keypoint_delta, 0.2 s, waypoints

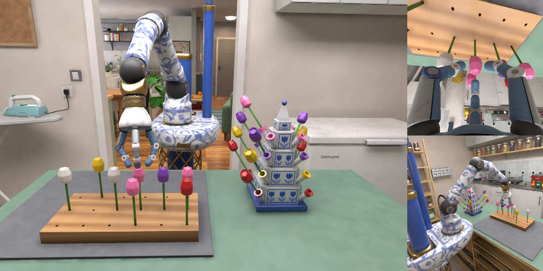R -175 269 645, 8 94 -32, 94 -17 -28, 41, tips 0 -29 146, 25 15 147, -25 15 147. Base. Camera 452, 0 28 96, 100 -1 0

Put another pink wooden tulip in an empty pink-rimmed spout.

R504521493493501500502500497t500500500i500500500m500500500 B500500500
